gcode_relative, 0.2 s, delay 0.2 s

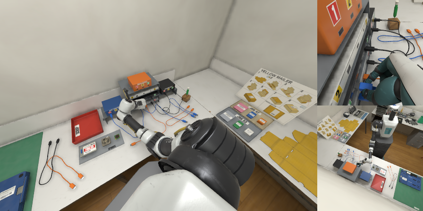R 539 -413 119, 56 -25 -79, -47 -88 -5, 3, tips 14 35 125, 16 59 127, 7 45 62, -10 43 56, -22 42 51. Base. Head -50 48. Camera 42 -64 748, 43 -51 -75, -77 -64 0

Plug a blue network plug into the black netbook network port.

G91 G1 X4.3 Y1.1 Z-0.4 A-0.6 B-1.8 C0.2 S0.0
M100 (thumb) 2.1 9.1 -8.1
M100 (index) 3.2 -7.3 -9.3
